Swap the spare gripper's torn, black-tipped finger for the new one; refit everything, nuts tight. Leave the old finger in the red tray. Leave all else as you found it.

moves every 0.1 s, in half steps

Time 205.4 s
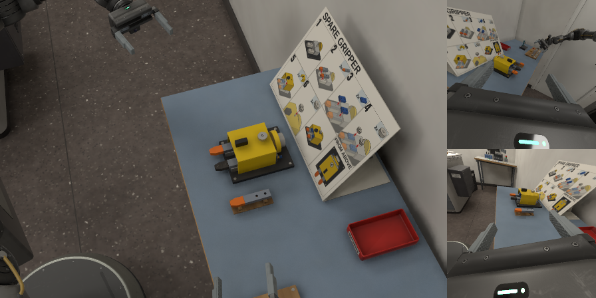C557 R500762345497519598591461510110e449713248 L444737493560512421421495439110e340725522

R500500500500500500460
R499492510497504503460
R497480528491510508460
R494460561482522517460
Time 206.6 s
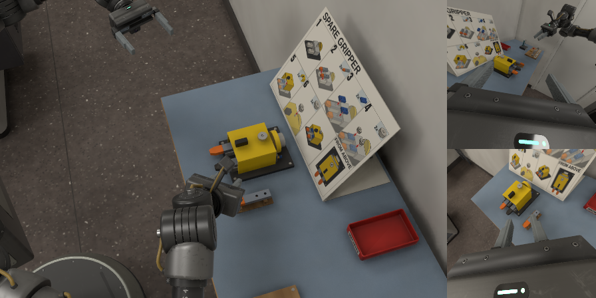C557 R493738391527569567592503460035e476712283 L444737493560512421421495439110e340726522

R476464612461544536500e566350722 Le500498500
R474470611461546536500e527322711
R476472612458548537500e489314705
R474476611460548537500e458342705
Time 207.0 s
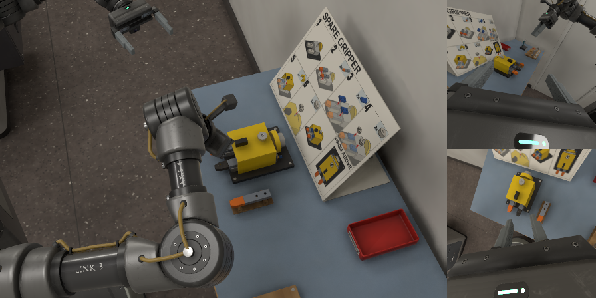C557 R489732413524589538574509433035e483683324 L444737493560512421421495439110e340725522

R473480613460548537500e430372706
R471486608463546534500e408404701
R476490593470538528500e400434682
R478494579475532525500e393462665
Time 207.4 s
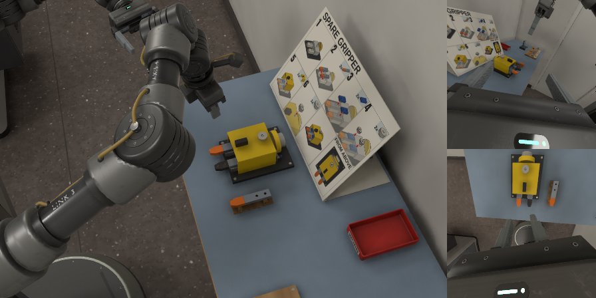C557 R483730432510599511551505414035e468662361 L444737493560512421421495439110e340725522

R483498564478528522500e385490658
R488500549482522517500e389514638
R491496539491514510500
R494494523
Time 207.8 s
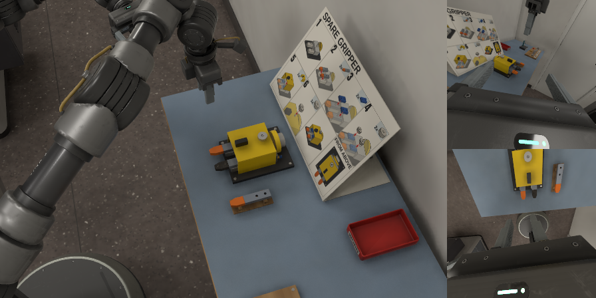C557 R481729442500600500539500408035e447663388 L444737493560512421421495439110e340725522

hold
hold
hold
hold
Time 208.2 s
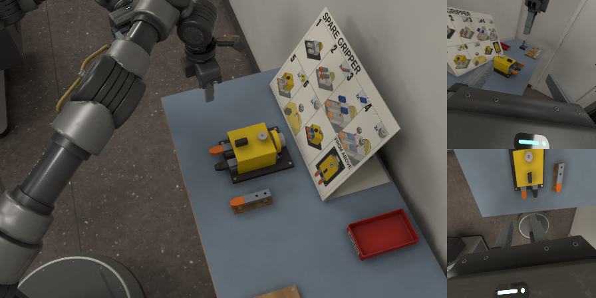C557 R481729442500600500539500408035e445664390 L444737493560512421421495439110e340725522

R499500502 B505500498
B517500491
B533499483
B546499476
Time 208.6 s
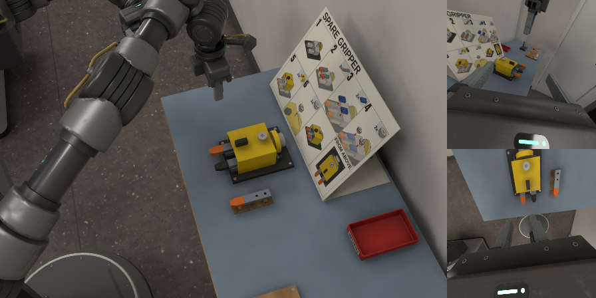C557 R490728441501600500535500406035e451664391 L455736494557512419419496442110e350725525

R516510501 L516508501 B552499474
B550499475
B542499478
B527499485
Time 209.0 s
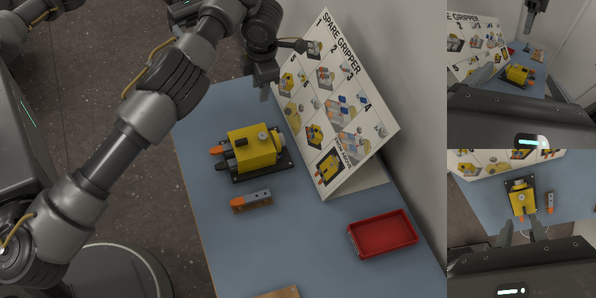C557 R514730441499600500529500404035e471664393 L483738496551512415415495448110e379725534

R487490495 L487492495 B512500494
L485492495
L484492497
R492496498
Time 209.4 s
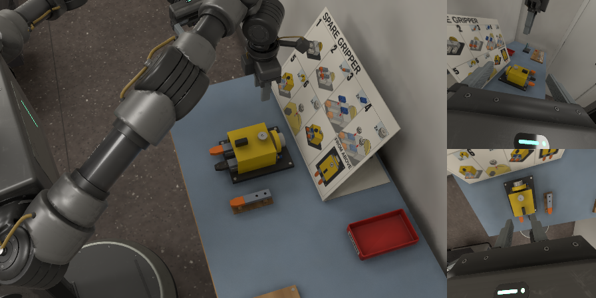C557 R513728441500600500529500404035e473663393 L482736495551512415415496448110e383725535

hold
hold
hold
hold
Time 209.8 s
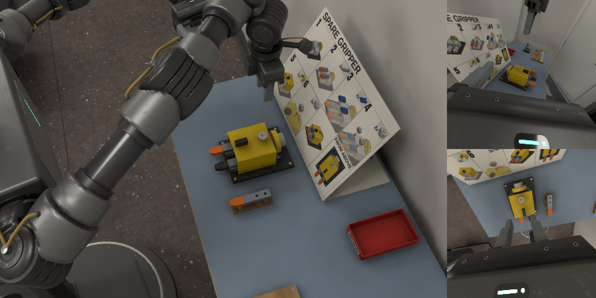C557 R515729441500600500528500404035e473664393 L484737496551512415415495448110e383725535

hold
hold
hold
hold
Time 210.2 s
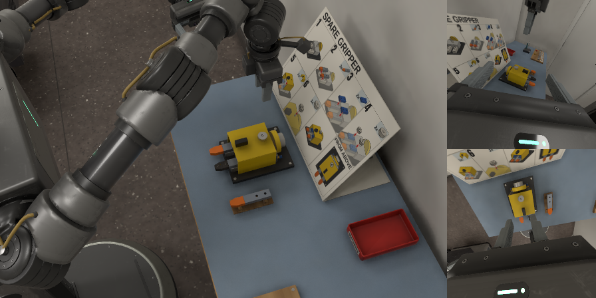C557 R515729441500600500528500404035e473664393 L483737496551512415415495448110e383725535

R500504500 L500504500
R498512500e500514500 L498514500e500514500
R498530500e500530500 L498530500e500532500
R500546500e502546498 L500546498e500546500
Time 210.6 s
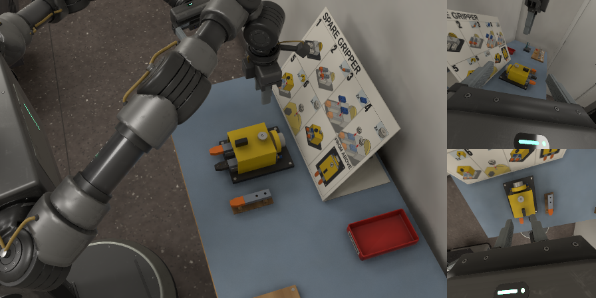C557 R514733441500600500528500404035e473666393 L483741496551512415415495448110e383728535

R502558500e507552495 L502558500e500550498
R502554500e507548495 L502554500e500548500
R498548498e503546497 L500548500e500546500
R498542498e500544500 L498540498e500546500
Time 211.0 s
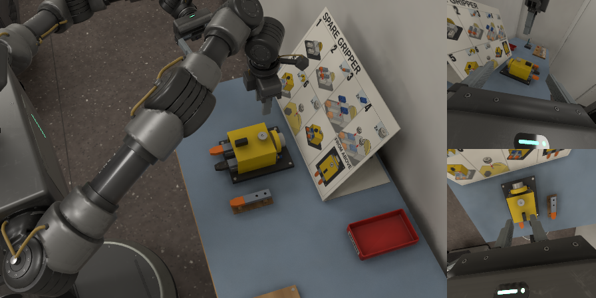C557 R514743441500600500528500404035e474676393 L483751496551512415415495448110e383737535

R498542498e500544500 L498542500e500544500
R500544500e500544500 L500542500e500544500
R500546500e500546500 L500546500e500544500
R500544500e500544500 L500542500e500544500
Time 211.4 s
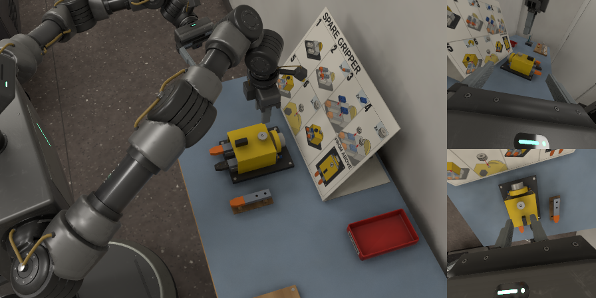C557 R514752441500600500528500404035e474684393 L483760496551512415415495448110e383746535

R500542500e498542500 L500542498e500542500
R498538500e498542502 L500538498e500542502
R500532500e493540505 L500532498e500542502
R500518500e493526505 L500518500
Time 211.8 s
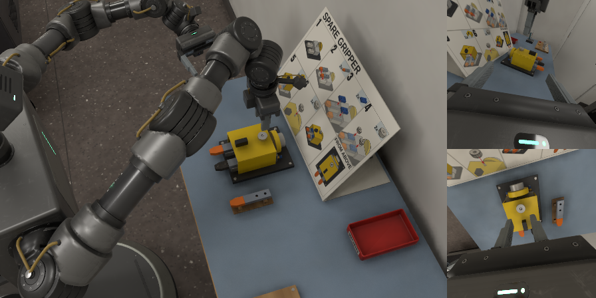C557 R514759441500600500528500404035e474692393 L483766495551512415415495448110e383754535

hold
hold
hold
hold
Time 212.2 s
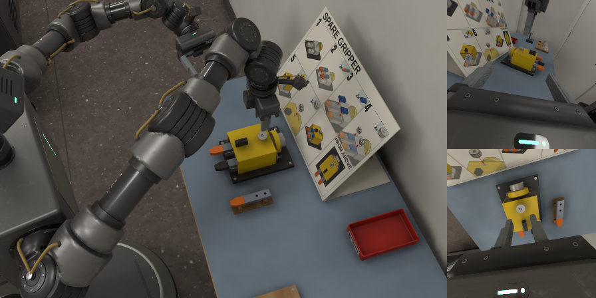C557 R514759441500600500528500404035e473694393 L483766495551512415415495448110e383755535

L500502500
R500502500500508500500
R500504498500530500500e503500497
R500508498500558500500e505498495
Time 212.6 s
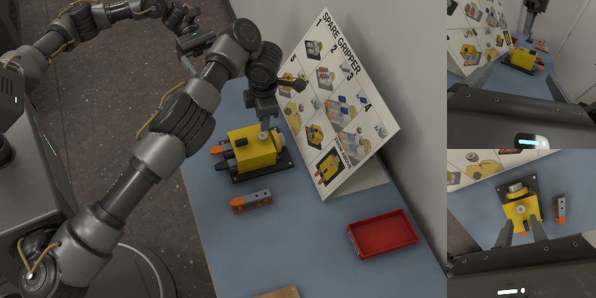C557 R514759441500600500517500401035e473694393 L483767496551512415415495448110e383755535

R502514498500588500500e508496491
R502518502500608500500e508498490
R500520502500620500500e508498490
R500520500500624500503e508498490
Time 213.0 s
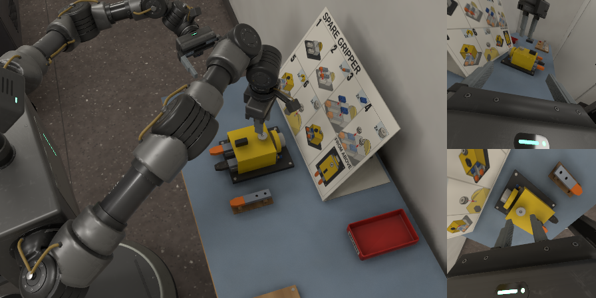C557 R515763441500600500448500414035e474693392 L483767496551512415415495448110e383755535

R502518500500624500500e508496490
R502518500500622500500e506496493
R502518500500624500496e508502493 L500500500
R500520500500624500495e507508497
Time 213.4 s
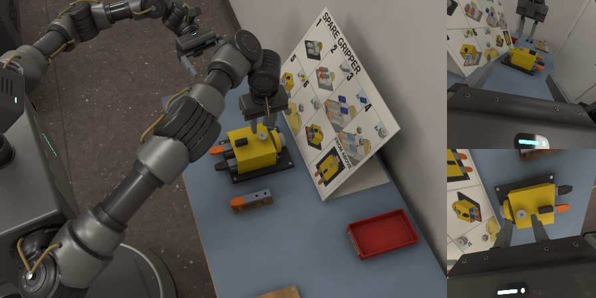C557 R515766441500600500402500479035e476693390 L483767496551512415415495448110e383755535

R502520502500624500500e507512497
R502522500500624500500e509514498
R502522500500624500500e509514498
R500524500500624500500e509514498
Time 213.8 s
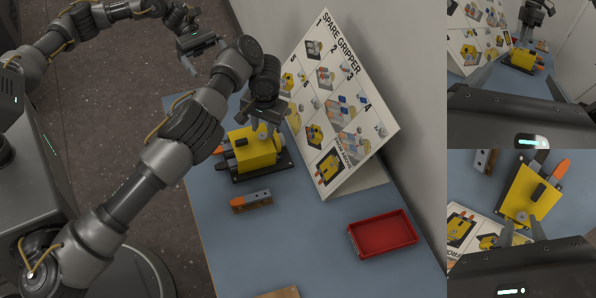C557 R515771442500600500418500557033e477696390 L483767496551512415415495448110e383755535

R502526500500620498500e511520498
R500530500500612500500e515532497
R500530500500590500500e515536499
R500524500500562500500e510526500
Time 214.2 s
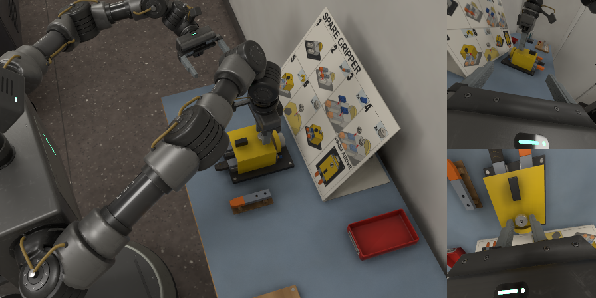C557 R515776442500600500472500596033e479701390 L483767496551512415415495448110e383755535

R500514500500530500500
hold
hold
R500498500500500500500
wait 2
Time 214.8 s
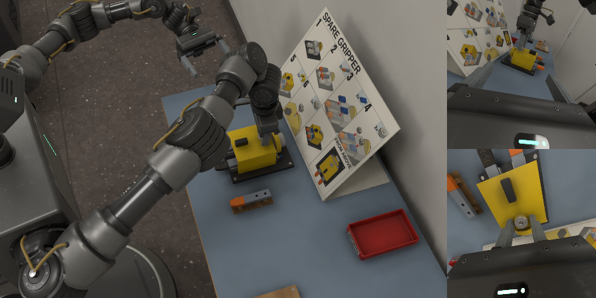C557 R515777442500600500480500598033e480702390 L483767496551512415415495448110e383755535

R500500500500500500467
R500500500500492500500
R500500500500450500500
R500500500500404500500
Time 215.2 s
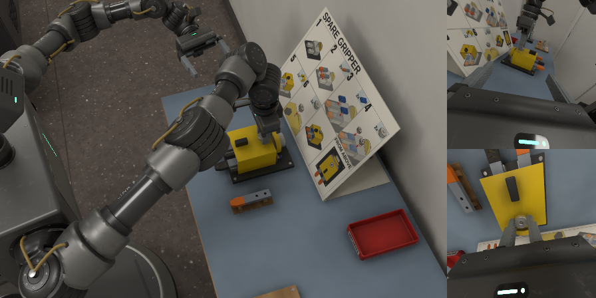C557 R515777442500600500462500592024e480702391 L483767496551512415415495448110e383755535

R500500500500374500500
R500500500500370500500
R500500498500368500500
R500500498500368500500e498484491
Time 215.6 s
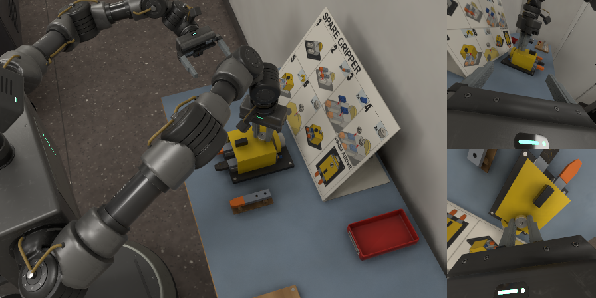C557 R515777442500600500405500531024e479697389 L483767496551512415415495448110e383755535

R500500498500366500500e501496494
R502500498500368500500e500500498
R502500498500366500500e500500500
R503500497500368500500e502502498
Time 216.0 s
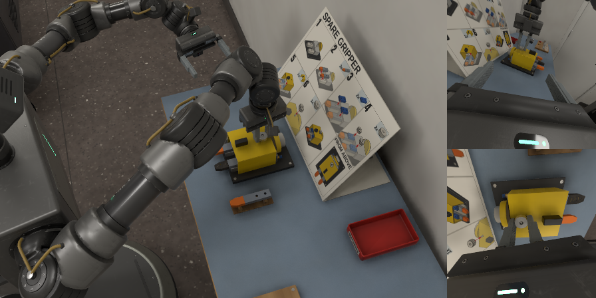C557 R515777442500600500416500446024e479696389 L483767496551512415415495448110e383755535

R504500499500368500500
R504500499500368500500e500500500
R504500499500368500500e500502500
R506500499500368500500e500502502
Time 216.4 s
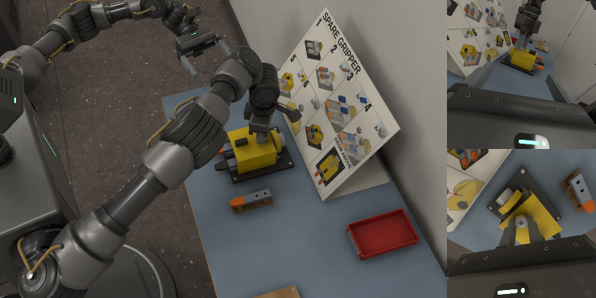C557 R514777442500600500487500401024e479696388 L483767496551512415415495448110e383755535

R506500499500366500500e500500500
R506500499500368498500e502502498
R506500501500368498500e500500500
R506500501500368498500e500500500
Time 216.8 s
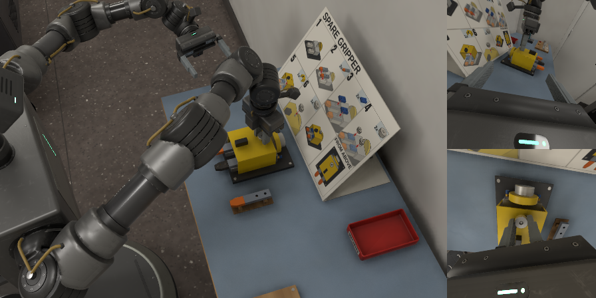C557 R515777441499600500568500427024e479696388 L483767496551512415415495448110e383755535

R505500503502368498500e500498500
R503500503502368498500e503498497
R503500503502368500500e500498498
R503500503502368500500e502502500
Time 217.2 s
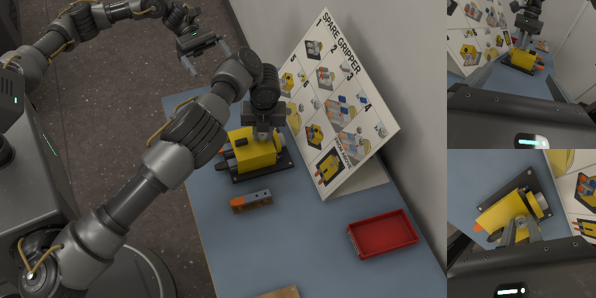C557 R515777441500600500600500506024e479695388 L483767495551512415415495448110e383755535

R501500504502368500500e502504500
R501500504500376500500
R501500504500416500500e498498498
R500500502502462500500
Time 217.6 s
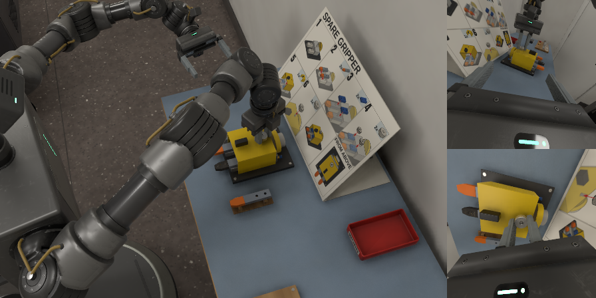C557 R515777441500600500573500568024e478695388 L483767495551512415415495448110e383755535

hold
hold
hold
R499500504500500500514
R499500504500500500508
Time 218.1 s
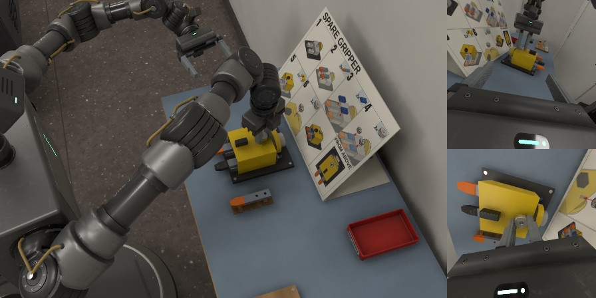C557 R515777441500600500572500569026e479695388 L483767495551512415415495448110e383755535

hold
hold
R500500498502526500500
R500498498502572500500
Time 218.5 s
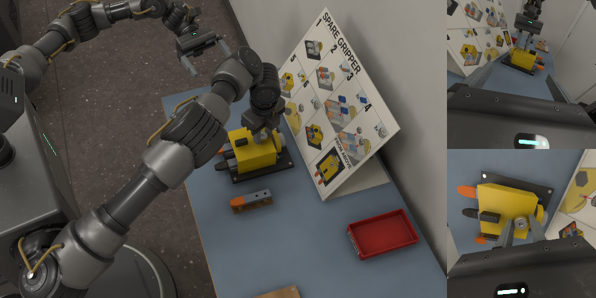C557 R515777442500600500579500562032e479695388 L483767496551512415415495448110e383755535

R500498498500614500500
R500500500500630500500
R500502500500634500500e503518507
R500500498500632500500e502506500
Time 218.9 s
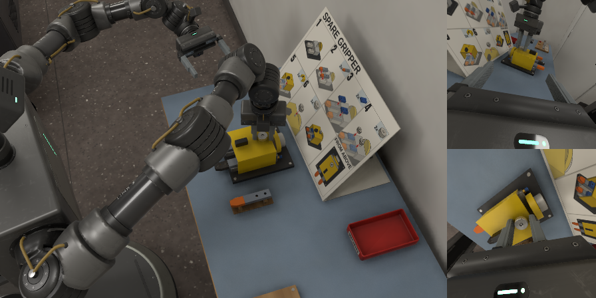C557 R515777442500600500598500482032e480700389 L483767496551512415415495448110e383755535

R500500498500634500500e497498505
R498498500500632500500e500500502
R498500500500632500500e500500502
R500500500500632500500e500500500
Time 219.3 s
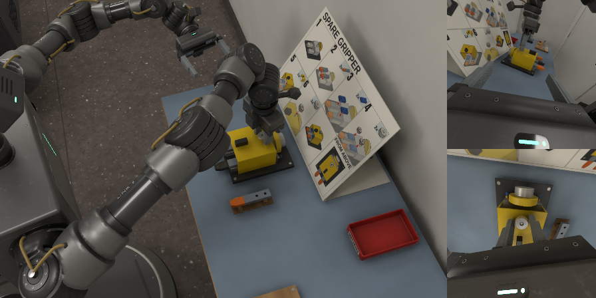C557 R515777442500600500549500413032e480700389 L483767496551512415415495448110e383755535

R500500498500632500500e500500500
R500498500500634500500e498500502
R500500500500634500500e498498500
R500500500500634500500e500502498
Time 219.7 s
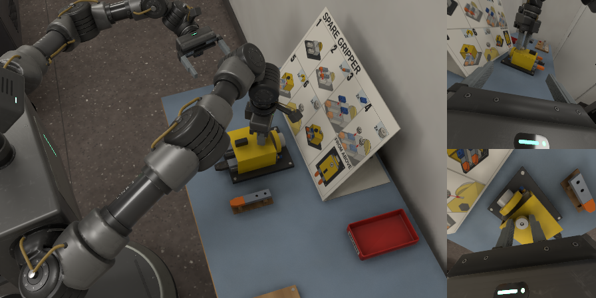C557 R515777442500600500464500407032e480700389 L483767496551512415415495448110e383755535

R500500498500632500500e502502498
R500500498500632500500e500500500
R500500500500634500500e498498500
R498500500500634500500e500500500
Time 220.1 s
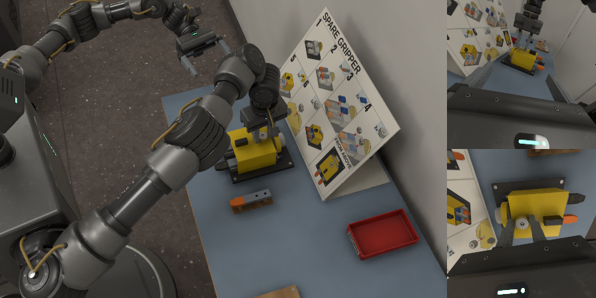C557 R515777442500600500405500468032e480700389 L483767496551512415415495448110e383755535

R498500500500634500500e500500500
R500500500500632500500e500502498
R500500500500632500500e498498500
R500498500500632500500e500502498
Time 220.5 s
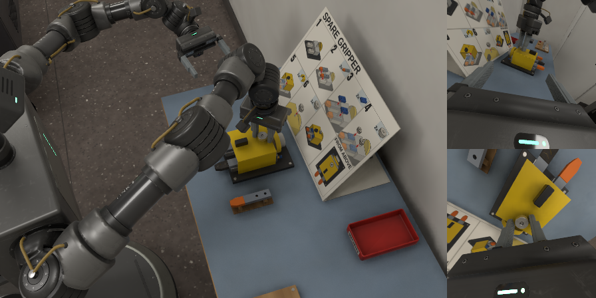C557 R515777442500600500415500553032e480700389 L483767496551512415415495448110e383755535

R500500500500632500500e500504502
R500500500500632500500
R500500500500606500468
R498500500500560500500
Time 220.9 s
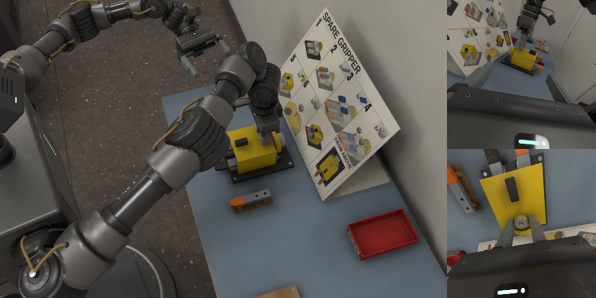C557 R515777442500600500476500597025e480702390 L483767496551512415415495448110e383755535

hold
R498500500
R498500500502472500500
R500500500502426500500
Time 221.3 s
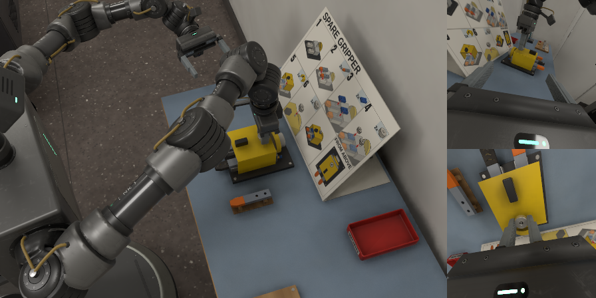C557 R515777442500600500471500596024e480703390 L483767496551512415415495448110e383755535

R500500500500386500500e496470489
R500500500500368500500
R500500500500366500500
R500500498500368500500e497480493
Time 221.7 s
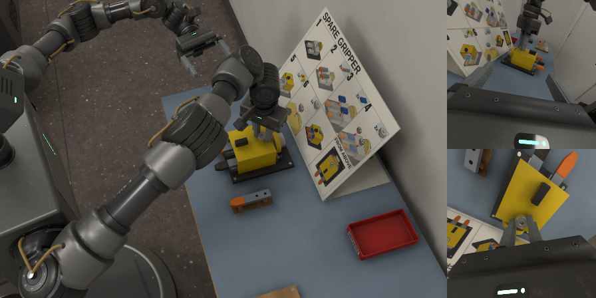C557 R515777442500600500409500541024e479697389 L483767496551512415415495448110e383755535

R500500498500368500500e498492498
R500500498500368500500e500500500
R500500498500366500500e500500500
R502500498500366500500e500500500
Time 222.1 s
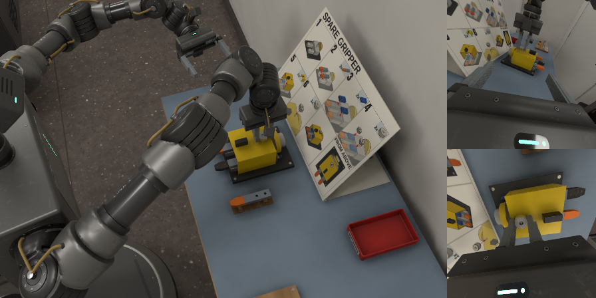C557 R515777442500600500410500456024e479696388 L483767496551512415415495448110e383755535

R502500498500368500500e500500502
R502500498500368500500e500500502
R502500498500368500500e500500502
R504500499500366500500e498498502
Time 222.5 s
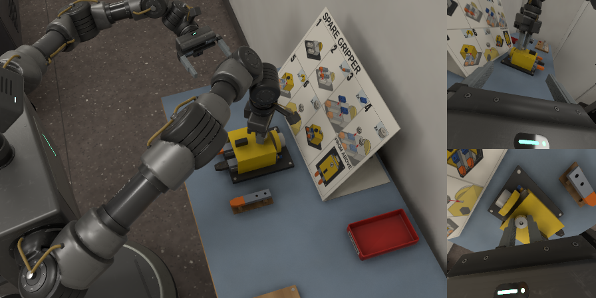C557 R515777442500600500477500403024e479696388 L483767496551512415415495448110e383755535

R504498499500368500500e498500502
R504498501500368498500e500500502
R504498501500366498500e500502500
R504498501500368498500e500500502
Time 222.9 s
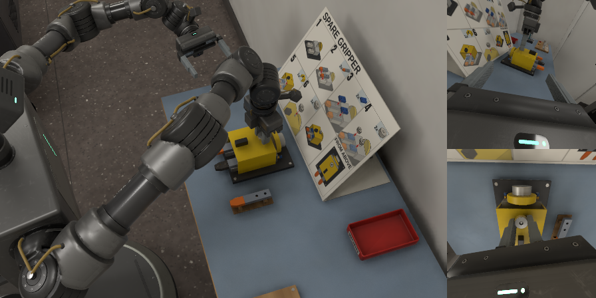C557 R515777441499600500560500420024e479696388 L483767495551512415415495448110e383755535

R504498501500368498500e498496502
R503498503500368498500e500498500
R503498503500366498500e498496500
R503498503500366500500e498500500
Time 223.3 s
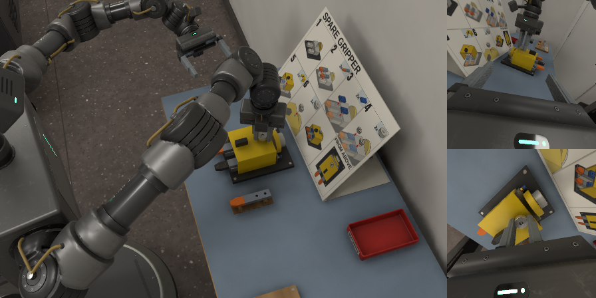C557 R515777441500600500600500494024e479695388 L483767495551512415415495448110e383755535

R502498502502366500500e500500500
R502498502502366500500e502502498
R502498502502392500500
R500498502500440500500
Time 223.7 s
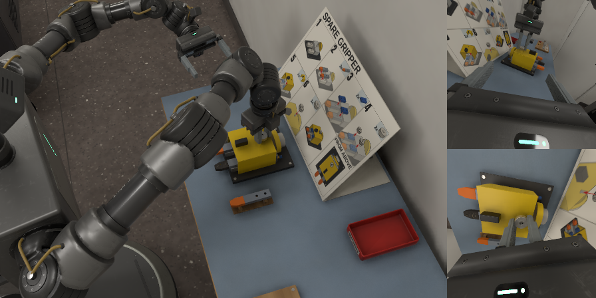C557 R515777441500600500575500566024e479695388 L483767496551512415415495448110e383755535

R500498502500480500500
hold
hold
R500498502500500500514
R500498502500500500508
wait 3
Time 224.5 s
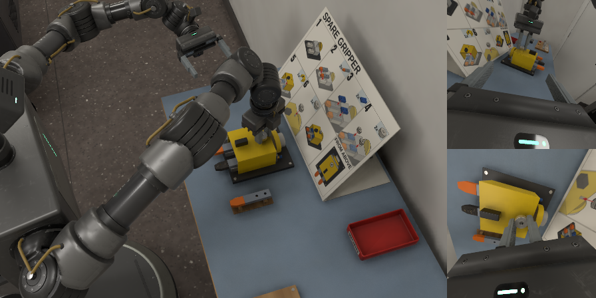C557 R515777441500600500572500570023e478695388 L483767496551512415415495448110e383755535

hold
hold
R500500502500502500500
R500500500500510500500
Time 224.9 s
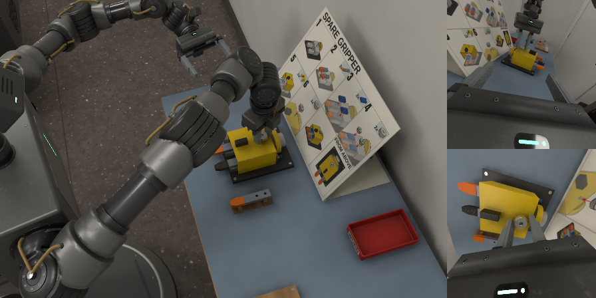C557 R515776442500600500572500569032e478695388 L483767496551512415415495448110e383755535

R500500500500550500500
R500500500500594500500
R500500500500624500500
R498500498500630500500
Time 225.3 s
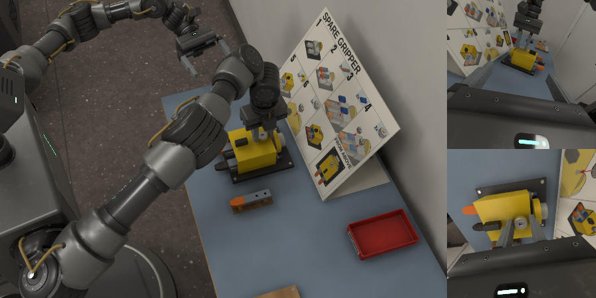C557 R515777442500600500597500526032e479698389 L483767496551512415415495448110e383755535

R498500498500634500500e504510501
R498500498500632500500e502502498
R500500500500632500500e500500498
R500500500500632500500e500498500
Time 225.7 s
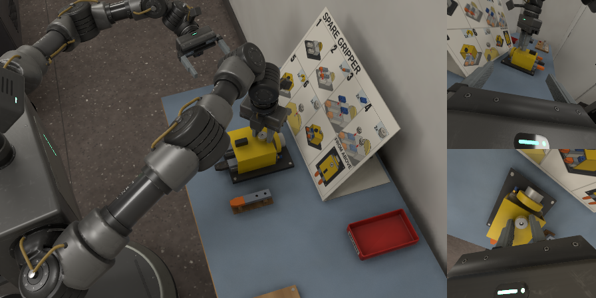C557 R515777442500600500581500442032e480700389 L483767496551512415415495448110e383755535

R500500500500632500500e500498500
R500500500500634500500e500498500
R500500500500632500500e500502498
R500500498500632500500e500500500
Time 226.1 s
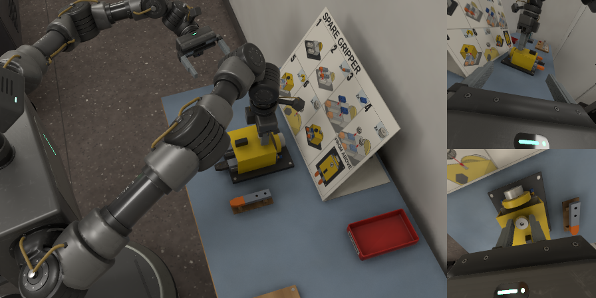C557 R515777442500600500507500400032e480700389 L483767496551512415415495448110e383755535

R500498498500632500500e500500500
R500500500500634500500e500500500
R500500500500634500500e500500502
R498500500500632500500e500500502
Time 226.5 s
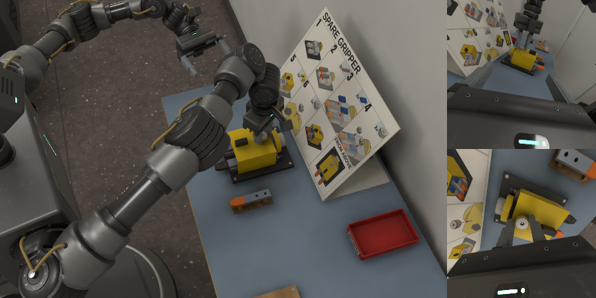C557 R515777442500600500428500431032e480700389 L483767496551512415415495448110e383755535

R498500500500632500500e500500500
R500500500500632500500e500502498
R500498500500634500500e500502498
R500498498500634500500e500500500
